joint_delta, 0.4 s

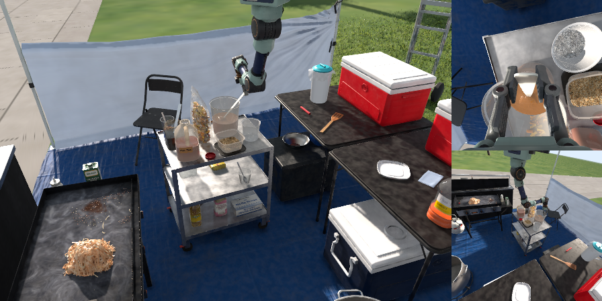R joints -47 16 85 -14 -92 -87, 363 312 1049, 28 -5 -96, -70 -69 -17, 24. Torso joints 537. Base. Camera -1475 -723 1978, 70 46 -55, 53 -85 -3

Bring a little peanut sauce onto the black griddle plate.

R533415644535580353476 B500500500
